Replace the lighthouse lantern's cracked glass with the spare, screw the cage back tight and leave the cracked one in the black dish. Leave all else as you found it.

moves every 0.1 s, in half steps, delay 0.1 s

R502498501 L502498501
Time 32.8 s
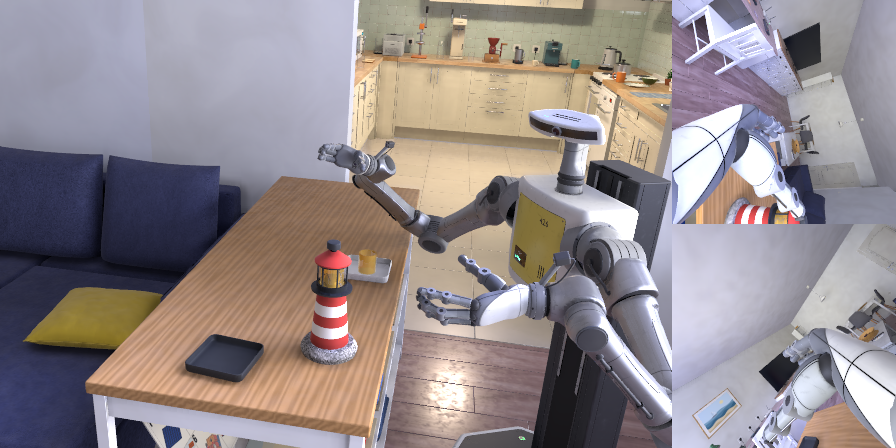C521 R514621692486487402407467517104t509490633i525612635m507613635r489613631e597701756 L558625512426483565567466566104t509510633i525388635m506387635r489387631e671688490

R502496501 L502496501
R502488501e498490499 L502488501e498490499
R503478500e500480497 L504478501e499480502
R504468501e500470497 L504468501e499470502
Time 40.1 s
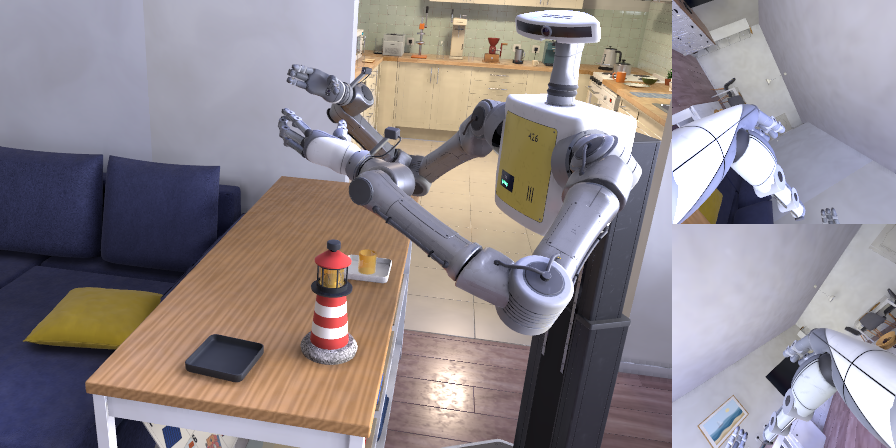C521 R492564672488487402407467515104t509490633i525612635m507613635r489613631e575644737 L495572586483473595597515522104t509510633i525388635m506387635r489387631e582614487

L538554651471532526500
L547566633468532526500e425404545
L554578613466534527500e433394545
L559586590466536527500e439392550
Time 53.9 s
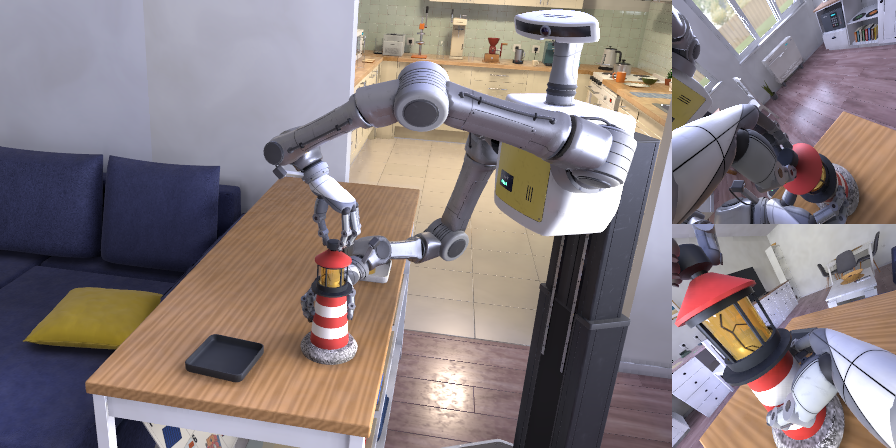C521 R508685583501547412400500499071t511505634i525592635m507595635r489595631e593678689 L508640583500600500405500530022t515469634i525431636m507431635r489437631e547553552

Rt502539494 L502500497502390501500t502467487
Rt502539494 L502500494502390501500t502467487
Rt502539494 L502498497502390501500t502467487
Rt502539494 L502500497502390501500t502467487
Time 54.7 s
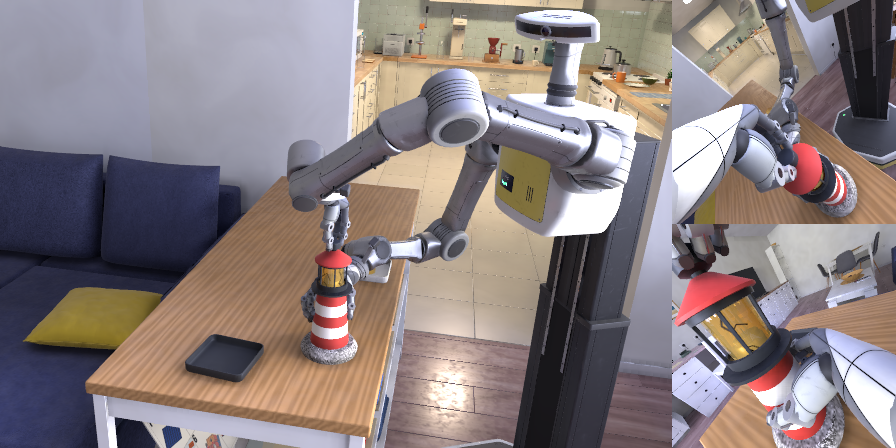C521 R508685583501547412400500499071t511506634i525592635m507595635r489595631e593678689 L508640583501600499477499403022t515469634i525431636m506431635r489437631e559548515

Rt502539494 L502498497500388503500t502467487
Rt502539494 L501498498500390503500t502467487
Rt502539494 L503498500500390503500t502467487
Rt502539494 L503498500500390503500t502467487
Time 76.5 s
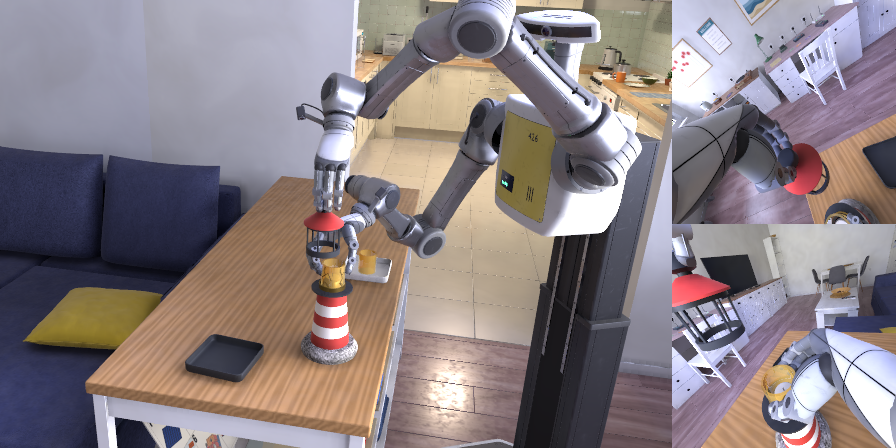C521 R508656583498566425400500503049t513517634i525581636m507582636r488576632e575673681 L502609561500600500509500600023t515470634i526430635m506431635r489435631e569516542

R503488500t501518497i499488498m500492498r500498500 Lt498482495
R503476500t501518497 Lt498482495
R503464500t501518497 Lt498481495
R497454498t501519497r500497499 L504498498t498481494
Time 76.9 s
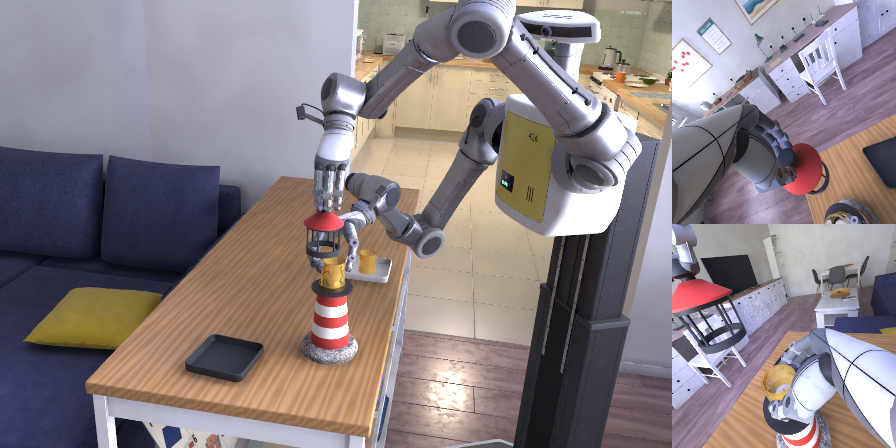C521 R508653583498566425400500503048t513517634i525580636m507581635r488576632e572672680 L502609561500600500509500600023t515470634i526430635m506431635r489435631e568516542

R470454490t501519497i499489498e453478473 Lt498481494
R441462479t501519497e443470466 Lt498482494
R418484473t501519497r500499500e444468469 Lt498482494i498511497
R408508470500502500500t501519497e449468478 Lt497482495
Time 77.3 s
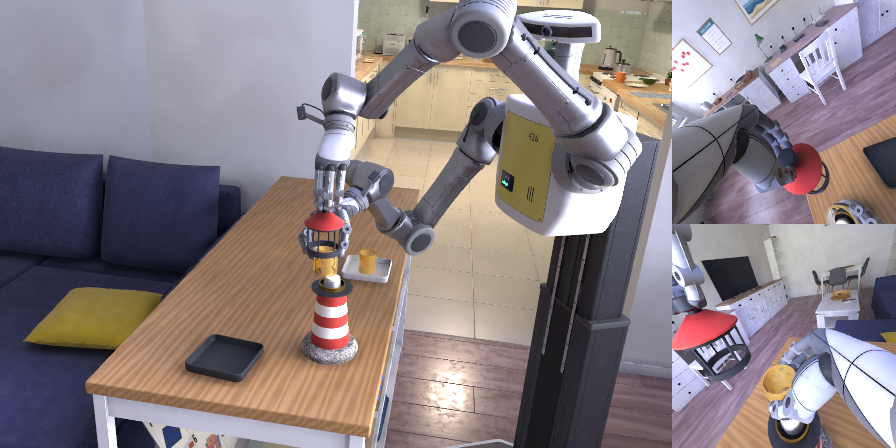C521 R499645581498566425400500503048t513517634i525580636m507581635r488574631e561666674 L502609561500600500509500600023t515470634i526430635m506431635r489435631e568516541

R407528472t501519497e445464497 Lt497482495
R410540474t501519497e453466500 Lt497482494
R416554479499504502500t501519497 Lt497481494
R424564479t501519497 Lt497481494
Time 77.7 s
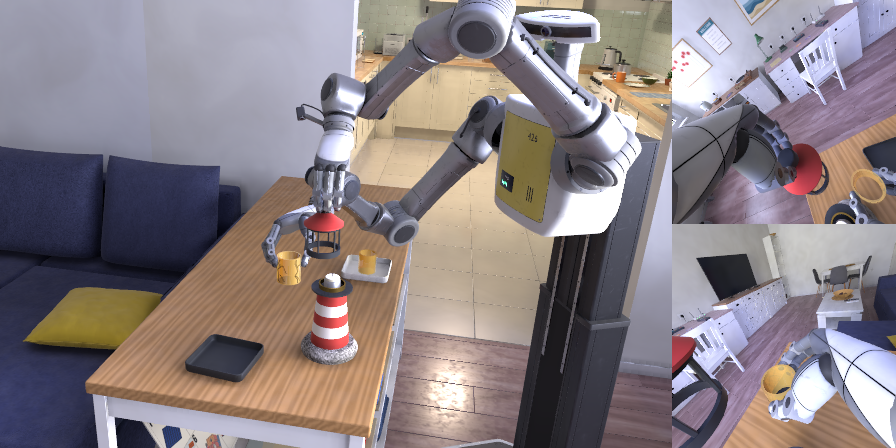C521 R478652575498567425400501503048t513517634i525580636m507581635r488575631e552659673 L502609561500600500509500600023t515470634i525430635m506431635r489435631e569515541

R429572478499504502500t501519497 Lt497482494
R432576478t501519497e486488468 Lt497482494
R435578480500504503500t501519497e483484465 Lt497482494
R437580481t501519497e466468475 Lt497482495
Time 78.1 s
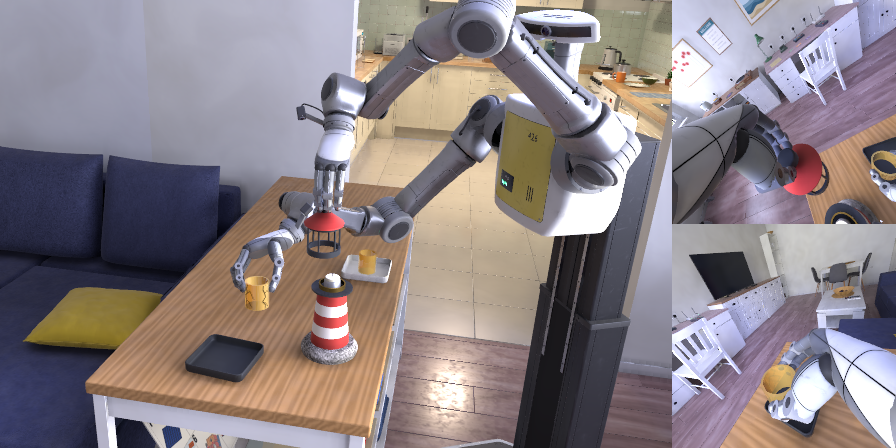C521 R462668570497566425400501504048t513517634i525580636m507581635r488575631e547656668 L502609561500600500509500600023t515470633i525430635m506431635r489435631e569515541

R440578484499504502500t501519497e461462472 Lt497482495
R446576486500506500500t501519497e463458466 Lt497482495
R467572491t501519497e471466472 Lt497482495
R487566498t501519497e486480475 Lt497481494
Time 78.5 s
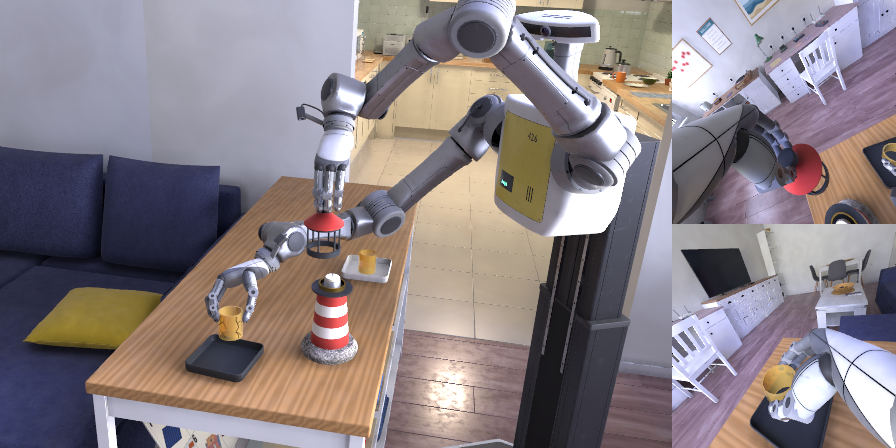C521 R449685566496566425400501506048t513517634i525580636m507581635r488575631e540648662 L502609561500600500509500600023t515470634i525430635m506431635r489435631e569515541

R498552503t501519497e495490479 Lt497481494
R503536502t501519497e495490484 Lt497482494
R504522501t501519497m499492498e491488489 Lt497482494
R502514501t501519497e493488490 Lt497482494
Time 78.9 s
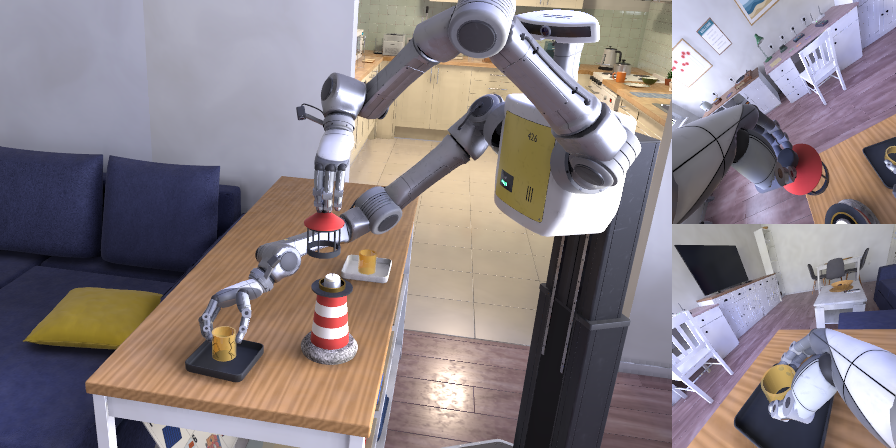C521 R448695566495566425400501507048t513517634i525580636m507581635r488575631e539646660 L502609561500600500509500600023t515470634i525430635m506431635r489435631e569515541

R503508502t501519497e494492491 Lt497482495
Rt501519497 Lt497482495
Rt501519497 Lt497482495
Rt501519497 Lt497482495
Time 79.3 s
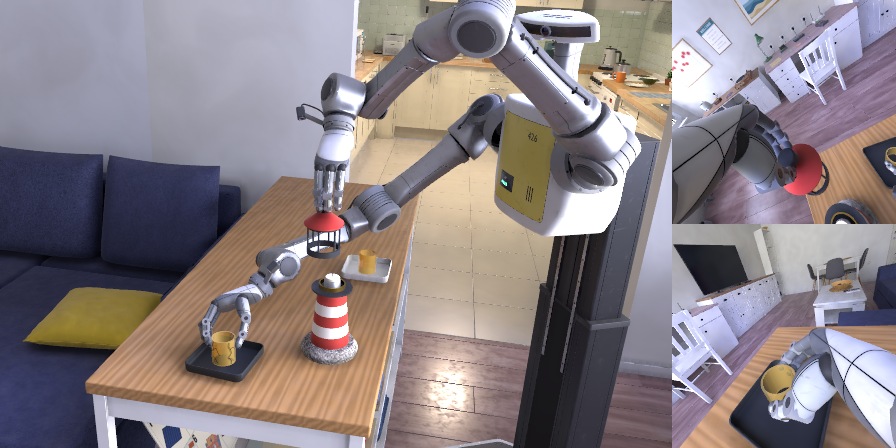C521 R447697566495566425400500507048t513517634i525580636m506581635r488575631e538646660 L502609561500600500509500600023t515470634i525430635m506431635r489435631e569515541

Rt501515498i499492499m500494499 Lt497482494
R506496499t500505500i500497500m500498500 Lt497482494
Rt500499500i500501500m500501500r500501500 Lt497482494
Lt497482495
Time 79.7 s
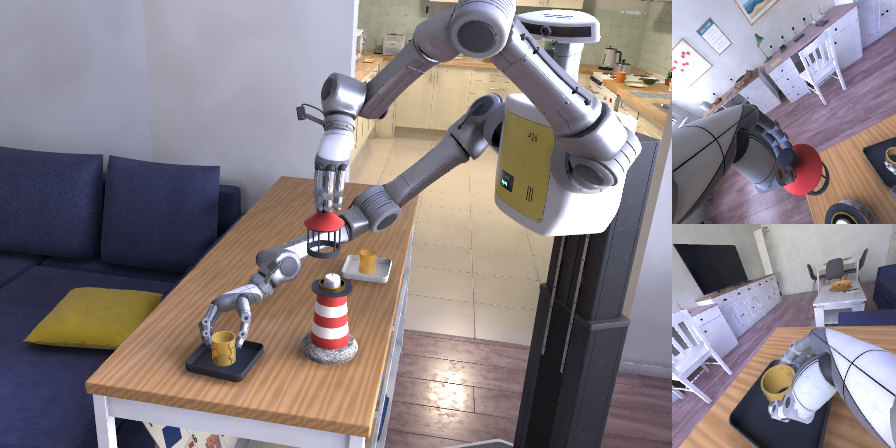C521 R447697566495567426400500507051t513515634i525581636m506582636r488575631e538646660 L502609561500600500509500600023t515470633i525430635m506431635r489435631e569515541

Ri500501500m500501500r500502500 Lt497482495
Rt500499500i500501500m500501500 Lt497482495
Rt500497500i500503500m500503500r500503500 Lt497482495
Rt499494500i500508500m500507500r500508500 Lt497482494
Rt499493500i500510500m500509500r500514500 Lt497482494
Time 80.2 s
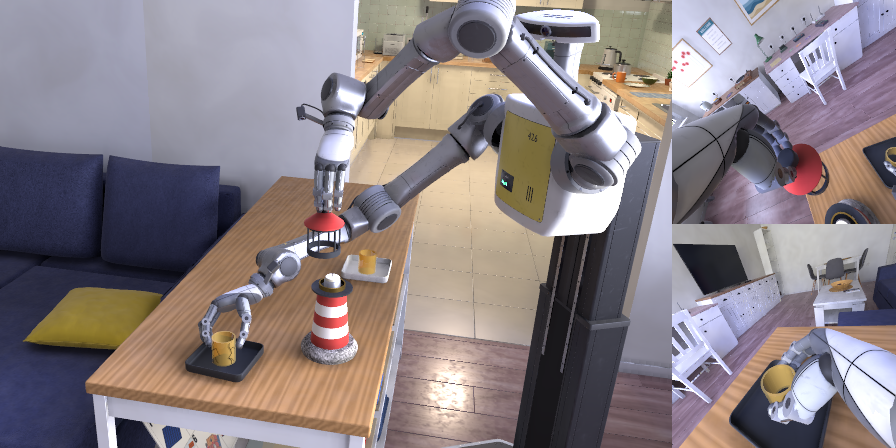C521 R447697566495567426400500507055t512513634i525584636m507585636r488578631e538646660 L502609561500600500509500600023t515470634i525430635m506431635r489435631e569515541

Rt499492500i500511500m500511500r500516500 Lt497482494
Rt499493500i500509500m500509500r500515500 Lt497482495
Rt499496500 Lt496482495
Lt496482495
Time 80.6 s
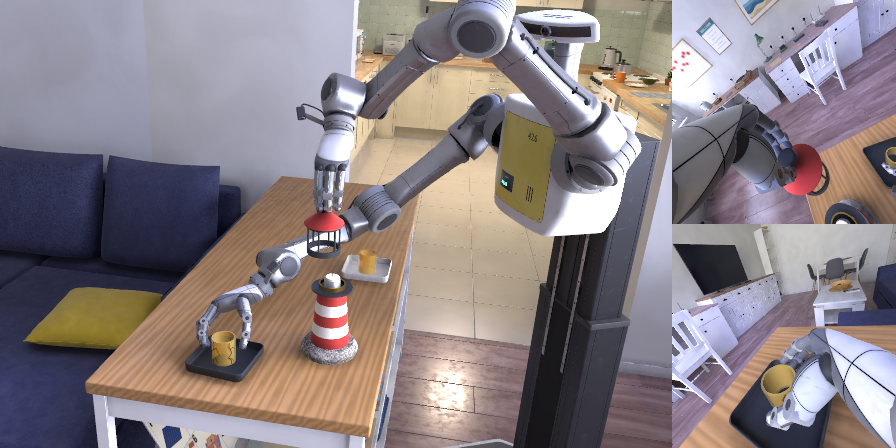C521 R447697566495567426400500507077t511503634i525597636m507597636r488597632e538646660 L502609561500600500509500600023t515470633i525430635m506431635r489435631e569515541

Lt496482495
Rt500501500 Lt496482494
Lt496482494
R506494502 Lt496482494
R506482512 Lt496482495
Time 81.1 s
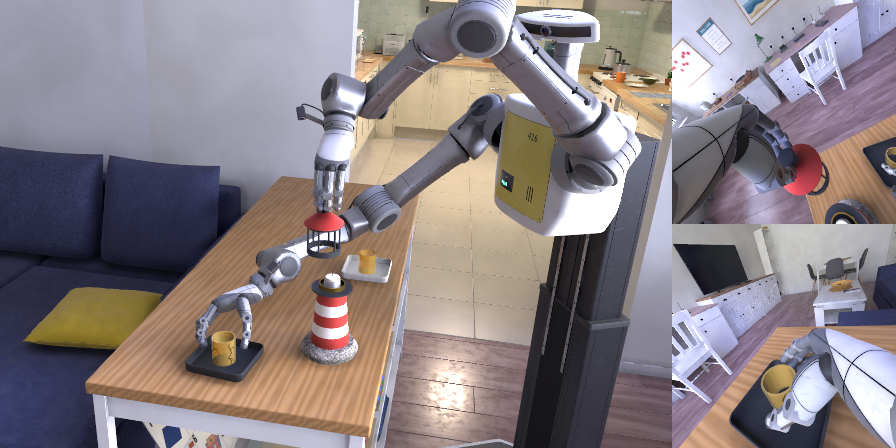C521 R447697566495567426400500507079t511503634i525598636m507598636r488599631e538646660 L502609561500600500509500600023t515470633i525430635m506431635r489435631e569515541

R507466525 Lt496482495
R509446546 Lt496482495
R514432562 Lt496482495
R526442580500502500500e516518583 Lt496482494
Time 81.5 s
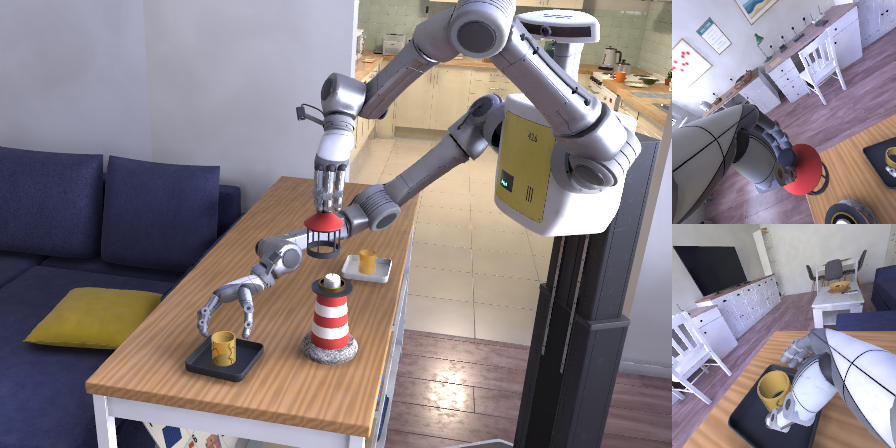C521 R448689574494567426400500508079t511503634i525598636m507598636r488600631e539648673 L502609561500600500509500600023t515470634i525430635m506431635r489435631e569515541

R537458589500504500500e531524587 Lt496482494
R545474595501504498500e537524589 Lt496482494
R549482595501504498500 Lt496482495
R551486596501506498500 Lt496482495
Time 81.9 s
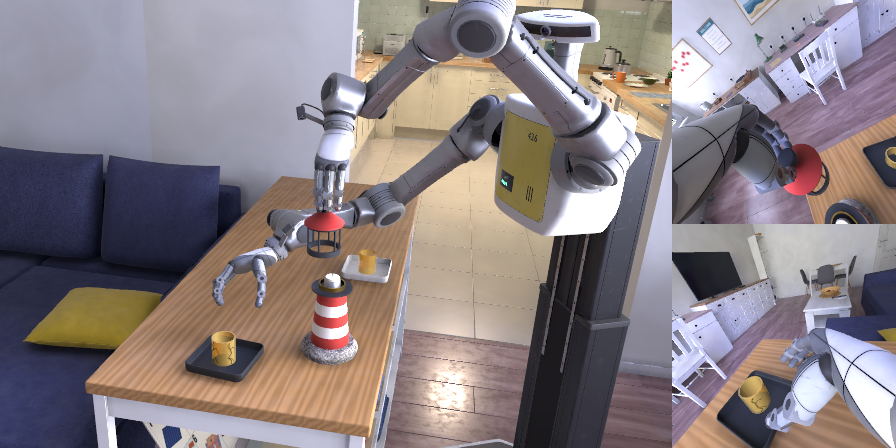C521 R456681593491567426401500512079t511503634i525598636m507598636r488600631e549654693 L502609561500600500509500600023t515470633i525430635m506431635r489435631e569515541

R549486595501506498500 Lt496482495
R549486595501506498500 Lt496482494
R552488595501506498500e554504579 Lt496482494
R555490594501506498500e559502575 Lt496482494
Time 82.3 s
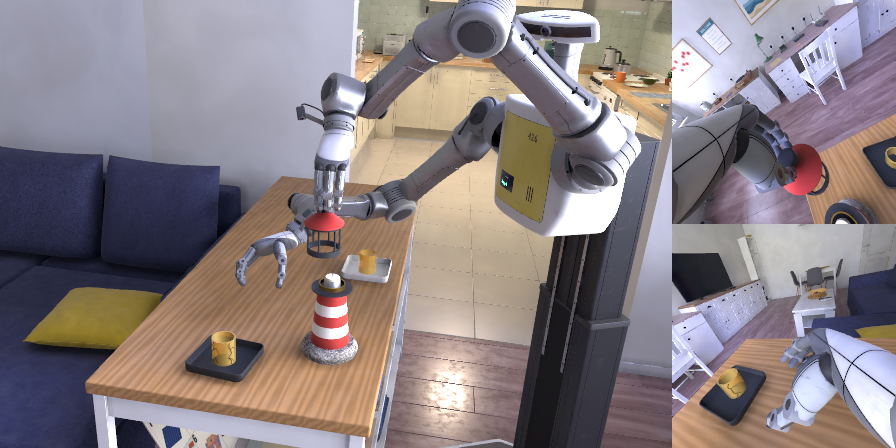C521 R466678615487568428402500518079t511503634i525598636m507598636r488600631e561656711 L502609561500600500509500600023t515470633i525430635m506431635r489435631e569516541

R559494592503506500500 Lt496482495
R561496589503508500500 Lt496482495
R563500587501508498500 Lt496482495
R567502585502508497500 Lt496482495
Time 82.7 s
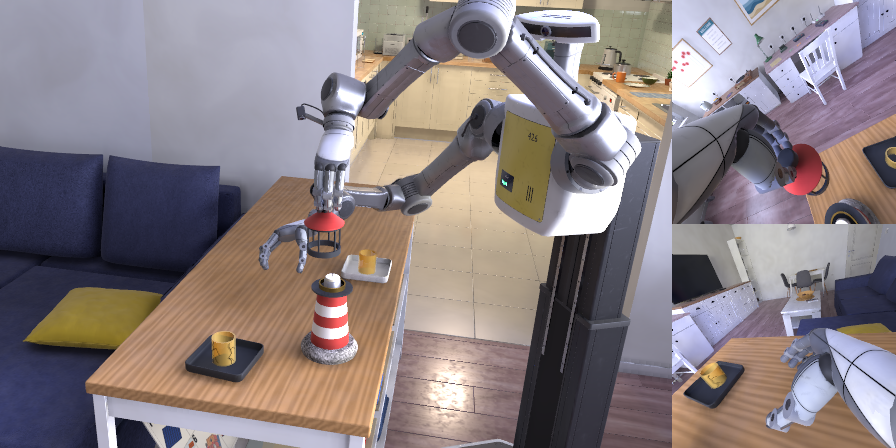C521 R479677635483569430403500524079t511503634i525598636m507598636r488600631e576655727 L502609561500600500509500600023t515470634i525430635m506431635r489435631e569516541

R571504586502510497500e583488560 Lt496482494
R572506585503510500500e589488555 Lt496482494
R573508583503510500500e590482553 Lt496482494
R573508580501510498500 Lt496482495
